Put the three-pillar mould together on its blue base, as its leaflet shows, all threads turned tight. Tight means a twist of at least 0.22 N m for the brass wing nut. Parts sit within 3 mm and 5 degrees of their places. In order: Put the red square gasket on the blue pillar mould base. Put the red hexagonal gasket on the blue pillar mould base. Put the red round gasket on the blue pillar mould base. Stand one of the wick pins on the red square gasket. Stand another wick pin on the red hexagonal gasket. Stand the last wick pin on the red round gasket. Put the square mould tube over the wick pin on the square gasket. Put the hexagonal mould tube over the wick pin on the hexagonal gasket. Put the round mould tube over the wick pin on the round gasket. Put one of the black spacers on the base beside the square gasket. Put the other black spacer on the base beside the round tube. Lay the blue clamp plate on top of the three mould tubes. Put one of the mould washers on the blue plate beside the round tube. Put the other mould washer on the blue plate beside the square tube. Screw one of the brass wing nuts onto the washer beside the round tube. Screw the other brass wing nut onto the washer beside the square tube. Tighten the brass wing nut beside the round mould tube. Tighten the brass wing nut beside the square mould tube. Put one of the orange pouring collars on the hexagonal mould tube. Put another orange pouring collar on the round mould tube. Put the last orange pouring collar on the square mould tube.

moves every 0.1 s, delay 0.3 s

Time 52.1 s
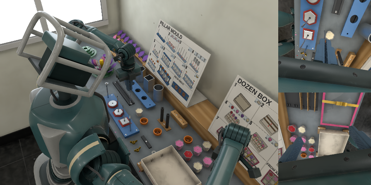C542 R564693361501600501434501425110e521646299 L481706489501600501588499548003e418646529

L499500500
hold
B499501500
B497505500
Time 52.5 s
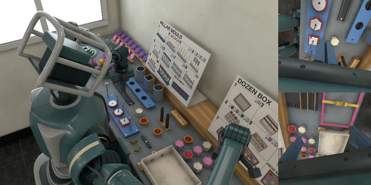C542 R564693361501600501434501425110e521646299 L475709489500600501588500548003e412649530

B494513500
B490521500
B487527500
B486529500
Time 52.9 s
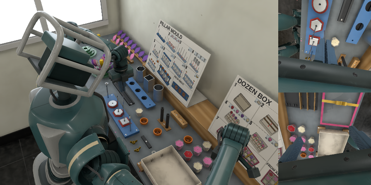C542 R563693362501600501434501425110e521646299 L474709490500600501588500548003e411649530

B487528500
B489524500
B492517500
hold
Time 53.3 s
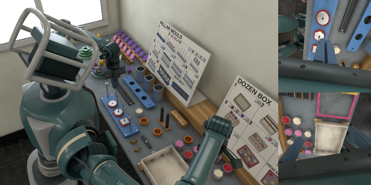C542 R552693369501600501434501425110e511646306 L463709497500600501588500548003e402649537

hold
hold
hold
hold
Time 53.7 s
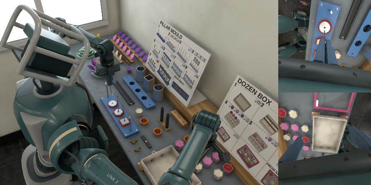C542 R547693373501600501434501425110e504646311 L457709502500600500588500548003e395649542

hold
hold
L500504500
L499509501
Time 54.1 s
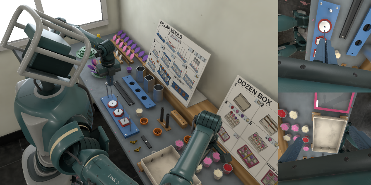C542 R547693373501600501434501425110e505646311 L458709501500600501588500548003e396649542

L499515501499500499500
L499519501
L499515502499500499500
L500509501
L500507500
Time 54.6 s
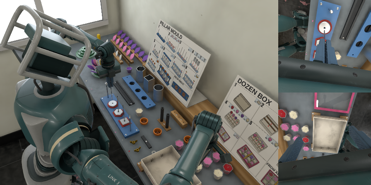C542 R547693373501600501434501425110e505646311 L458713501500600500588500548003e395650542

L500507500
L500506500
L500506500
L500508500
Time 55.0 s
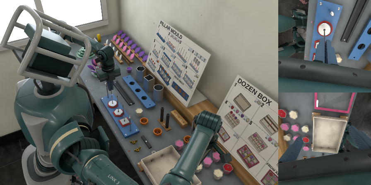C542 R547693373501600501434501425110e505646311 L458718502501600499588499548003e394653542

L500509500
L500508500
L500508500
L500507500
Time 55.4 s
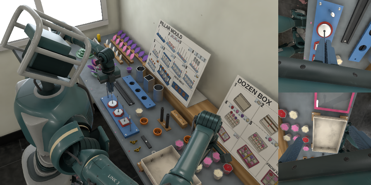C542 R547693373501600501434501425110e505646311 L457721502501600499588499548003e395654543

L500505500
hold
hold
L500501500500500500512
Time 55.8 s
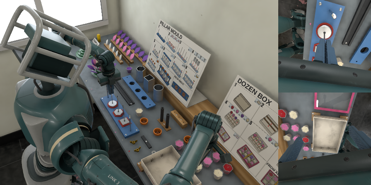C542 R547693373501600501434501425110e505646311 L457724502501600499588499548003e395655543

hold
hold
hold
hold
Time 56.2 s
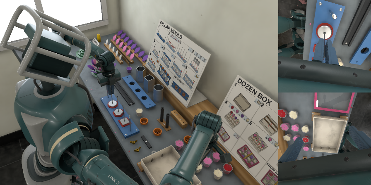C542 R547693373501600501434501425110e505646311 L457725502501600499588500548011e395655543

hold
hold
hold
L501500500
hold
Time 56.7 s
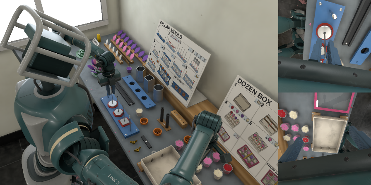C542 R547693373501600501434501425110e505646311 L457725502501600499588499548015e395655543

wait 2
L500494500
L500485500
L500472500
L500464500e495485498
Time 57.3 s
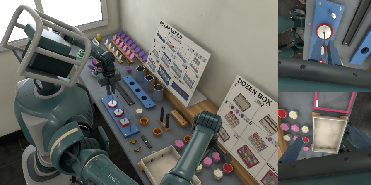C542 R547693373501600501434501425110e505646311 L458725502501600499588499548015e396655543

L500463500
L502471501500502501500
L508483506500507501500
L516493511500513500512
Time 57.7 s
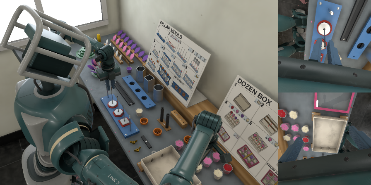C542 R547693373501600501434501425110e505646311 L458716502501600499588499548015e394651542

L526498518500521500500
L534500524500528500519
L541501530501534500500e528496498
L545500533501537499511
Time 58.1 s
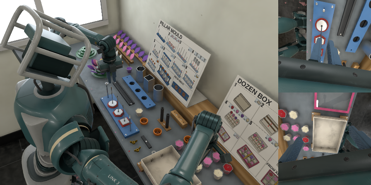C542 R547693373501600501434501425110e505646311 L461706504501600499592500539017e396648542

L548500534501539499500
L548501534501540500511
L547507533501539500500
L545514532501537499509e538508490
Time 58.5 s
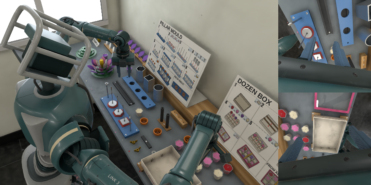C542 R547693373501600501434501425110e505646311 L478706516500600499600500493045e407647541

L539523529501532499500e535510489
L532528524501527499500
L522525516501519500500
L513517509501511499500
